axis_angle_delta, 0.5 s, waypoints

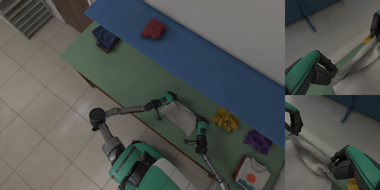R 575 -19 57, 57 34 -75, 69 29 66, 0, tips 18 49 121, 21 61 127, 4 45 124, -12 47 122, -27 49 109. L 589 188 64, 57 -33 -75, -69 30 -66, 0, tips 14 -48 120, 23 -52 126, 5 -54 125, -13 -47 122, -28 -49 109. Base. Camera 218 193 1219, 21 17 -96, 60 -80 0

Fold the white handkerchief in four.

right position: -3.0 -0.1 -0.9; rotation: -0.31 -0.38 0.87 2.5; thumb: 0.2 2.9 -1.8; index: -0.1 -2.8 -1.3; middle: 0.1 -0.8 -0.5; ring: 0.0 0.0 0.0; little: 0.0 0.0 0.0
left position: -3.6 -0.1 -1.1; rotation: 0.28 -0.24 -0.93 2.2; thumb: 0.5 -2.8 -1.7; index: -0.4 2.6 -1.3; middle: 0.0 1.2 -0.6; little: 0.0 -0.1 0.0
base: 0.0 0.0 0.0
